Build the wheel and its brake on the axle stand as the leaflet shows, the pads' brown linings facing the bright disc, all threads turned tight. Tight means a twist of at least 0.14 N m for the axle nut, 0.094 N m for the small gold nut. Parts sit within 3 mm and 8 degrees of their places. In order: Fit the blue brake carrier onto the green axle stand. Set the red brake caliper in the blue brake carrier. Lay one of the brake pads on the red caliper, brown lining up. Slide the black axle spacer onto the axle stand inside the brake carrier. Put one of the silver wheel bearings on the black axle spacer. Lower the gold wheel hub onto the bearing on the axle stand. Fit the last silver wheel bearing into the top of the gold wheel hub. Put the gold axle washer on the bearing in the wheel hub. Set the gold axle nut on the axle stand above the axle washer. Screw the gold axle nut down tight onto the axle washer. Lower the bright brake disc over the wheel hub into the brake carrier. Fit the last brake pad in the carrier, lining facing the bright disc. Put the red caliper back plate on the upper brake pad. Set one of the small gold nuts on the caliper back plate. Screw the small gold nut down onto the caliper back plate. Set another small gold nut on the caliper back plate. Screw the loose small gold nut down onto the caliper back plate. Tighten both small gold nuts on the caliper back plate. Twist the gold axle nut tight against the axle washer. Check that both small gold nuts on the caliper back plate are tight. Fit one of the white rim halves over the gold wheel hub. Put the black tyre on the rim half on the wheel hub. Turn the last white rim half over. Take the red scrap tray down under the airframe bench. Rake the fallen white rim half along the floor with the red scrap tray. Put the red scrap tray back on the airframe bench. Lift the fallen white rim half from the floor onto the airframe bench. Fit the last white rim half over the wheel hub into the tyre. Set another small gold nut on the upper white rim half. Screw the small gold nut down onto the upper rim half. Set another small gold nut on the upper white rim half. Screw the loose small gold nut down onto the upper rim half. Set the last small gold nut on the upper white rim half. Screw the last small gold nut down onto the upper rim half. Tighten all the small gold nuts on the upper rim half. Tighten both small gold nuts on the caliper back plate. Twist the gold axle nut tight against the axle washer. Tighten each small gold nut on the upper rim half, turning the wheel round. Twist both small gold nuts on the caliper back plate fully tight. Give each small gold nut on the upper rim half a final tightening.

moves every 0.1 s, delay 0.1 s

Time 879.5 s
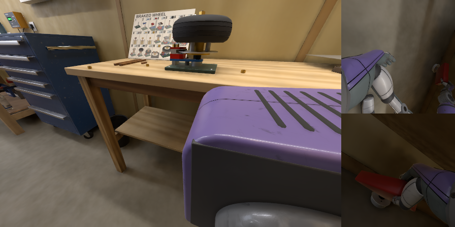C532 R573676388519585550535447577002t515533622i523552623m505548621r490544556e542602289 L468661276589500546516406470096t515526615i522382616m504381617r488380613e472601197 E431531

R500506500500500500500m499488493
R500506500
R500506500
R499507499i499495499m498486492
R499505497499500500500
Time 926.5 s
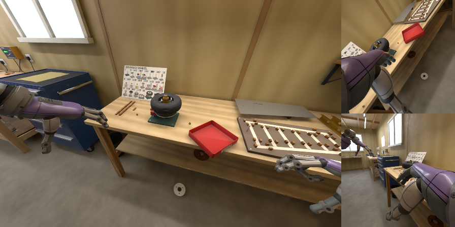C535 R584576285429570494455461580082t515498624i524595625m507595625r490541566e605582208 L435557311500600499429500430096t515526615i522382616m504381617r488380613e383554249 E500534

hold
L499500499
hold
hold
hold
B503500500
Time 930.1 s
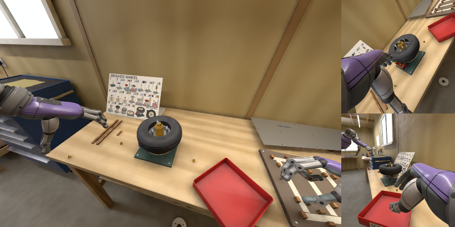C535 R584576285429570493454462580040t515519624i524573626m506575626r490541566e606582208 L435557311500600500429500430096t515526615i522382616m504381617r488380613e382554248 E500534

Rt500499500m500499500
Rt501505499i500496499m500497499r500500499
Rt500501500i500499500m500499500r500499500
Rt500501500i500501500
R500506500m500501500r500500501
R500516501
R499525501
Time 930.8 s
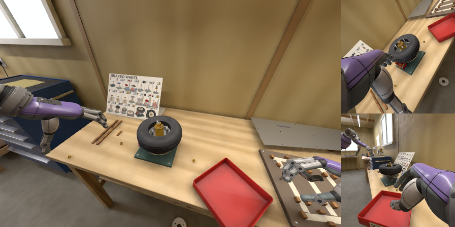C535 R584577285429570493454462580033t515523624i524571625m506571625r490540566e605582208 L435557311500600500429500430096t515526615i522382616m504381617r488380613e382554248 E500534

R499528501500499500500
R500529501500499499500
R500528501
R499528501
R500527501
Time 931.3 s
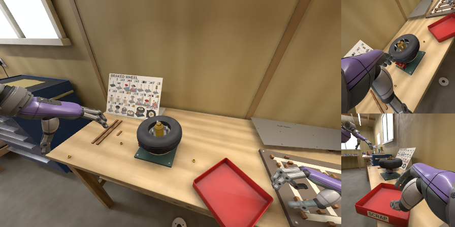C535 R583591285430571492453462579034t515523624i524572625m506571625r490540566e602586207 L435557311500600500429500430096t515526615i522382616m504381617r488380613e382554248 E500534

R500525501499499499500
R500523500
R500519500
R500517500
R500516500
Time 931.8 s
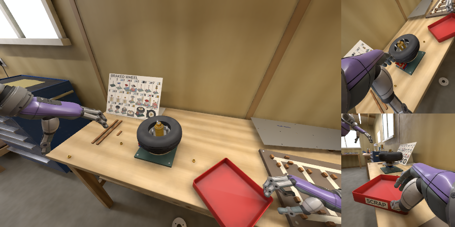C535 R583603286430571491452463579034t515523624i524572625m506571625r490540566e599588208 L435557311500600500429500430096t515526615i522382616m504381617r488380613e382554248 E500534

R500516500
R500515500
R500515500
R500511500
R500506500
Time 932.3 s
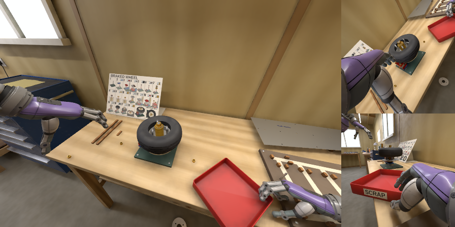C535 R583611286430571491452463579034t515523624i524572625m506571625r490540566e597590208 L435557311500600500429500430096t515526615i522382616m504381617r488380613e382554248 E500534

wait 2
Rt500503500i500497500m500498500
Rt500505500i500495500m500495500
Ri500495500
Rt500504500i500495500m500495500
Rt500504500i500495500m500495500
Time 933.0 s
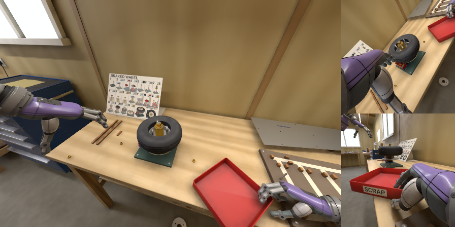C535 R583613286430571491452463579026t515527624i524567625m506567625r490540566e597590208 L435557311500600500429500430096t515526615i522382616m504381617r488380613e382554248 E500534

Rt500504500i500495500m500495500
Rt500504500i500495500m500495500
Rt500504500i500495500m500495500
Rt500504500i500495500m500495500
Rt500504500i500495500m500495500
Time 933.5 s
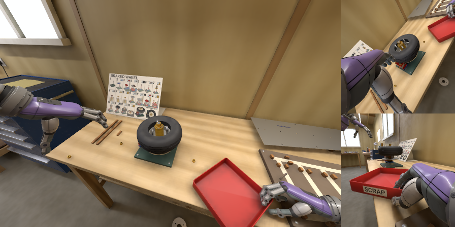C535 R583613286430571491452463579012t515533624i524559626m506560625r490540566e597590208 L435557311500600500429500430096t515526615i522382616m504381617r488380613e382554248 E500534

Rt500504500i500494500m500495500
Rt500504500i500500499m500495500
Ri500501499m500495500
Rt501513495i498492497m499495497r500500498
Rt503526488i496483494m499490493r500500497
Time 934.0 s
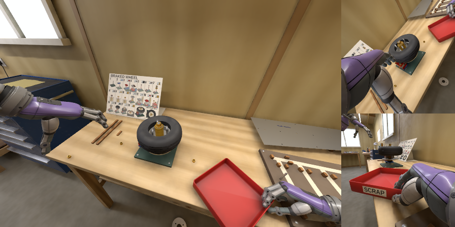C535 R583613286430571491452463579002t515537625i524557625m506552626r490540566e597590208 L435557311500600500429500430096t515526615i522382616m504381617r488380613e382554248 E500534

Rt505535480i495478491m498485489r500500497
Rt504533481r500500497
Rt504533482i496479490m498485491r500500497
Rr500500497
Rr500500497
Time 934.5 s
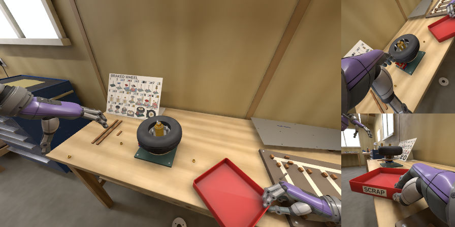C535 R583613286430571491452463579000t516540623i523554626m507551624r490540562e597590208 L435557311500600500429500430096t515526615i522382616m504381617r488380613e382554248 E500534

hold
R500499500r500501497
R500496501501502500500
R500493501501504500500
R500493501500510500500t504533482r500501499
